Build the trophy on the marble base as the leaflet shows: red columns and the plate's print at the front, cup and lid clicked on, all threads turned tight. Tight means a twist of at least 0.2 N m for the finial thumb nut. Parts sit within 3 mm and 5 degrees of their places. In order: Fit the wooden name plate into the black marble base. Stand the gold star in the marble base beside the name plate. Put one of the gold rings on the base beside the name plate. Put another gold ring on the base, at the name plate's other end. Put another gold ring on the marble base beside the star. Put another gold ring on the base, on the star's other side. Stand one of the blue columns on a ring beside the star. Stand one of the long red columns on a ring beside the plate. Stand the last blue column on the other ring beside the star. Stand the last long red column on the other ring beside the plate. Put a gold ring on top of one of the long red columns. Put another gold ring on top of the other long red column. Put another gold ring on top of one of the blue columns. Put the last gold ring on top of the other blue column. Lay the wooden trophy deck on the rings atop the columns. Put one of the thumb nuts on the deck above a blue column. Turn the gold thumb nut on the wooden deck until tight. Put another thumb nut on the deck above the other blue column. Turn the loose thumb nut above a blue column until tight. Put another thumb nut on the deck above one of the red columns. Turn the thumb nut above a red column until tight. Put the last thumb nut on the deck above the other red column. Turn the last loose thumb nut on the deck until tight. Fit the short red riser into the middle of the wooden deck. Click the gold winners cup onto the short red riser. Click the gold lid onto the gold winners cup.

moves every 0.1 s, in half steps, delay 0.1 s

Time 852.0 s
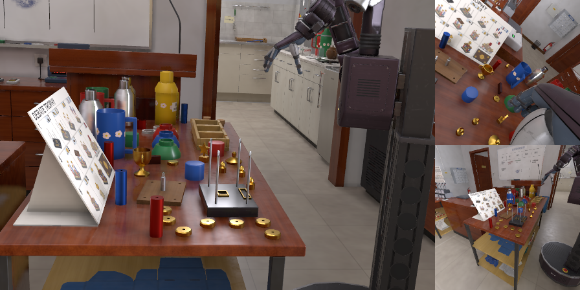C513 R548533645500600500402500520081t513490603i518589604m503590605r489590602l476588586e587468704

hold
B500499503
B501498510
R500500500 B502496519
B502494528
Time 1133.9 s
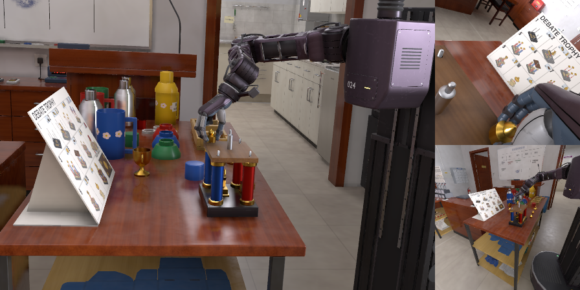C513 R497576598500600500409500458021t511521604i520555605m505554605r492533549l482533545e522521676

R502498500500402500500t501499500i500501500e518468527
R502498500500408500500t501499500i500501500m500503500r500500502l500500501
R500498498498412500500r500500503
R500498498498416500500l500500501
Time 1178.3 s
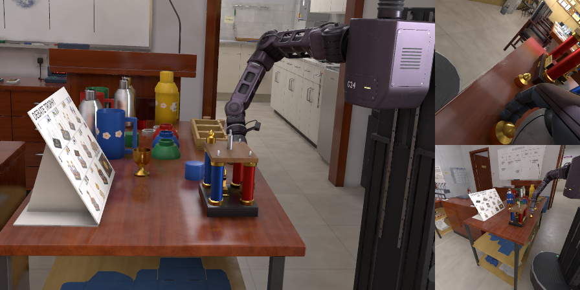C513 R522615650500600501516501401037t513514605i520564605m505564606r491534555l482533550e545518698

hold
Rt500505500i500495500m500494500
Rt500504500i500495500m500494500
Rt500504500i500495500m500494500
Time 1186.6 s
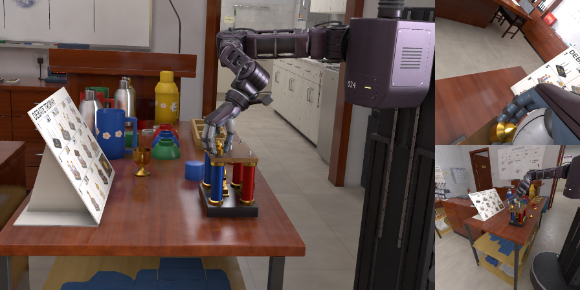C513 R502576565499600500413499450023t512520605i520555605m506557606r492536547l482535543e509517642

R502498500500402500500t501499500i500503500m499502499r500497504l501498503e508470549
R504498499500404500500t501501500r500499505l501499504
R504498499500412500500m500499500
R502496498500420500500r500501503l500500503
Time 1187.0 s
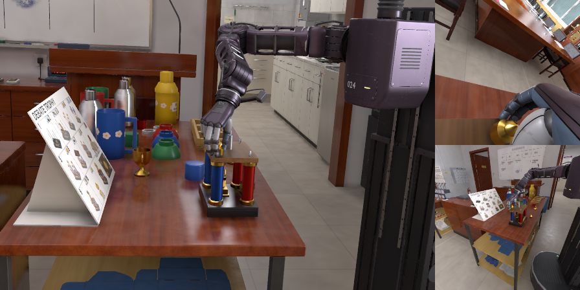C513 R503576565500600501456501410030t512518605i520560605m505561605r492534552l482533547e510512650

R499496496498426500500r500500502
R499496496498430500500e497524495
R502500498500420500500l500500501e497558486
R504500501500404500500t500502500i500499500m500498500r500500501
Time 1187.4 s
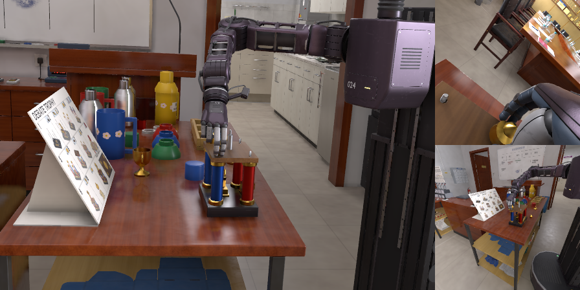C513 R502576564499600501509501400029t513518605i520560605m506560606r492534555l482533549e510510648

R504498499500392498500t500505500i500495500m500494500
R504498497500386498500t500505500e493524414
R505498497500414500500t500505500i500495500m500495500
R505498497500458500500t500505499i500499500m500498499
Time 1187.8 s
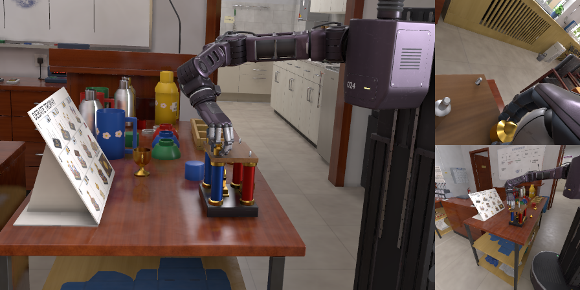C513 R502576565500600500567500426023t513521605i520557605m506557606r492534556l482533550e509519637

R504500501500516502500t501513496i499496498m499495497r500500498l500500498e498490513
R502500502502568502500t502521493i499493497m499492496l501500498
R502500502502596502500t502521493i499492498r500500497l501500498
R504498499500604502500i499491498m500491497l501500498
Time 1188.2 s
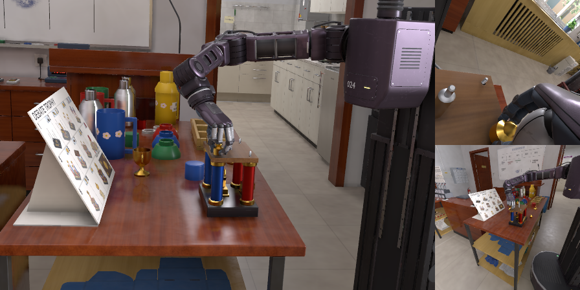C513 R502576565500600500572500430018t512524604i520555604m505553605r492534554l482533549e509518638

R504498497498598502500t504519494r500500498e506452550
R504498497498584500500r500500498l500500498
R504498499498574500500t504520493r500500498l500500498
R504500499500572500500e503500516
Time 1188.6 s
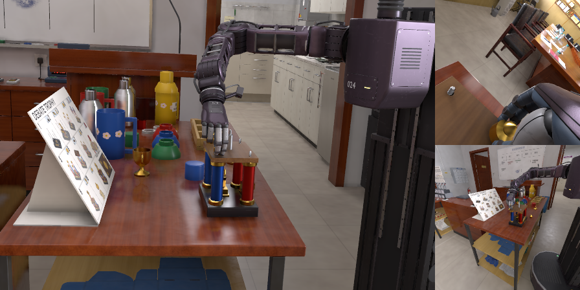C513 R502576565499600501511501401017t512524604i520554605m505553605r492534552l483533547e510510648

R504500499500576500500r500500498l500500498
R504498499498582500500
R504498497498594502500
R502498498498598502500t503514496i499493498m500493497r500501499l500501499e493526465
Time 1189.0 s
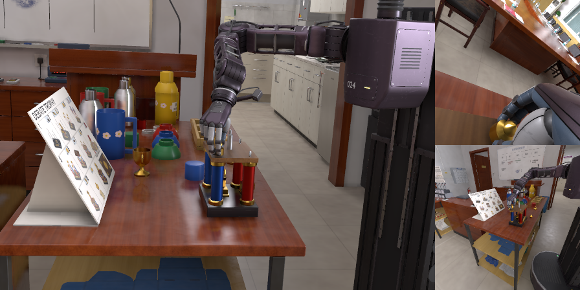C513 R502576565500600501457501410017t511524604i520554605m505553605r492534549l482533544e510512650

R502498498498580502500t501505499i500498499m500498499r500501500l500501500
R502498498500546502500t500499500i500501500m500501500r500500501l500500501e494498471
R504498497500482500500t500498500i500504500m500503500
R504500497500424500500t501496500i500505500m500505500e506474540
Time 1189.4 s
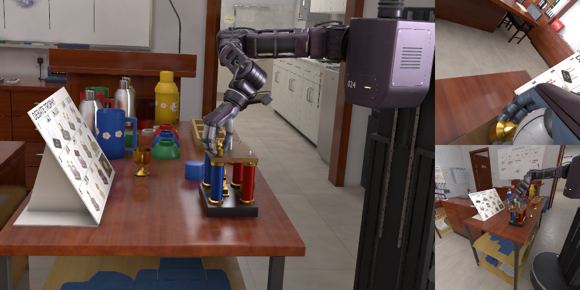C513 R502576565500600500418500443019t511523604i520554605m505554605r492535549l482534544e509516643

R502500500500402500500
R504498499500406500500m500503500
R504496497500414500500r500500502l500500501
R502496498498422502500m500501500r500499503l500500503
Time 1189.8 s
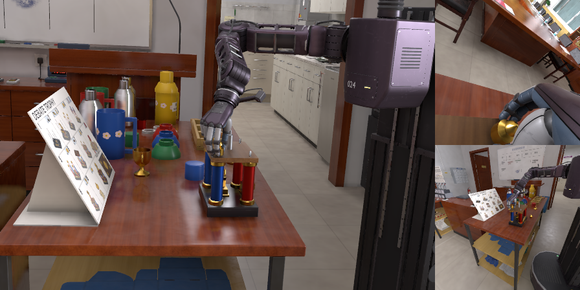C513 R503576565500600501454501411027t512519604i520559605m505559605r492534550l482533545e510510649

R500498498498430502500t501500500e499510496
R500498498500432500500
R502498500500416500500r499501503l500499502e500574488
R504498499500400500500t500505500i500496500m500495500l500500503
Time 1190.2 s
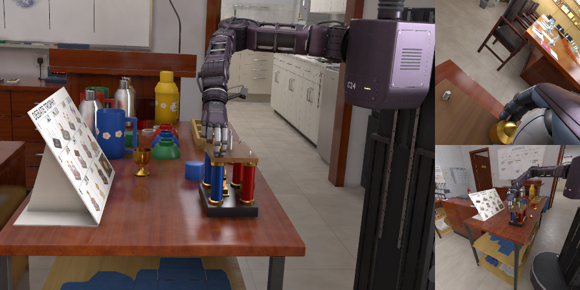C513 R502576565499600501513501401029t512518604i520560605m505560605r492533553l482533548e510510648

R504502499500390498500
R505500497500390500500t500505500i500496500m500495500r500500501e493518416
R505498497500426500500t500502500m500499500
R504498499500476500500t501508498i499498500m500498499r500500499l501500499
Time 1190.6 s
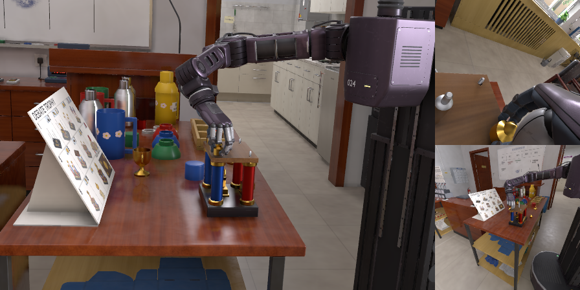C513 R503576565500600500578500437021t513522605i520556605m505555605r491534555l482533550e509520636

R502498500502532502500t501516495i499495498m500494497r500500497l501500498e499486525
R502500500502578502500t501521492i499492497m500491496
R502498500500600502500t501514496i499495499m500494498r500500498l500500498
R502498500500604502500r500500498l500500498e507460564
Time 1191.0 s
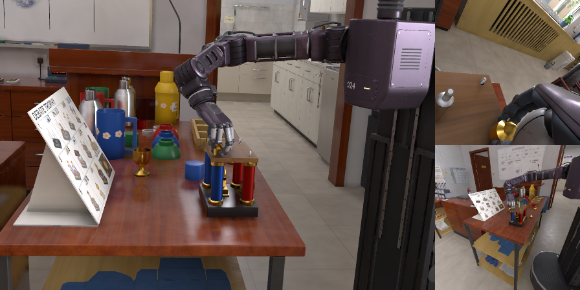C513 R502576565500600501568501426018t513524604i520554604m506555605r492534553l482533549e509519639

R502498498500594500500t502515495i499494498m499492497r500500498
R502498498498582500500t502517494i499492497m499491496r500500498l501500498
R502498500498574500500t503518494r500500498e504480520
R504498499500576500500r500500498l500500498
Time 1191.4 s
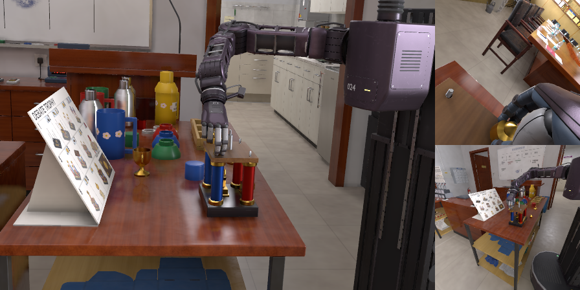C513 R502576565499600501506501400018t513524604i520554604m505554604r492534551l482533546e510510649

R504498497500582500500r500500498
R502498498498590500500
R502498498498600500500m500492497r500501498l500501499
R500496498500592502500t501509498i499496499m500496499r500501500l500500499
